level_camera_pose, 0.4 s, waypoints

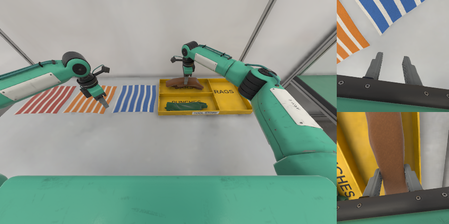R 118 481 653, 0 100 7, -2 -7 100, 43. L -328 423 385, 1 100 1, 72 0 -69, 39. Base. Head 0 52. Camera 1355, 0 79 61, 100 0 0
R530620413500600507498493600043 L418606346501600501572500431039 B500500500 E500500

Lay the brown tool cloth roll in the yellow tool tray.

R530623408500600504498496600033
